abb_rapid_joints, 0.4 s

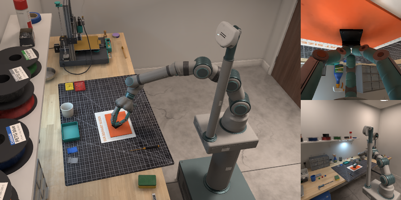R joints -72 28 28 60 45 46 -138, 159 740 45, -36 54 -76, -93 -16 32, 6, tips 0 -11 179, 11 7 179, -13 7 179. Camera -1205 845 1379, 74 -18 -64, -20 -98 4
MoveAbsJ [-72.3,28.0,28.3,59.5,44.6,45.8,-138.2], vmax, fine, tool0;
g_MoveTo 5.9;
Set_thumb [0.0,-10.6,178.7];
Set_index [10.9,6.6,179.2];
Set_middle [-12.8,7.5,179.4];

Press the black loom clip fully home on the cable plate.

MoveAbsJ [-72.1,28.7,28.8,59.4,45.3,45.3,-139.2], vmax, fine, tool0;
g_MoveTo 0.0;
Set_thumb [0.0,-6.6,178.8];
Set_index [5.9,3.6,178.2];
Set_middle [-7.4,4.3,178.6];
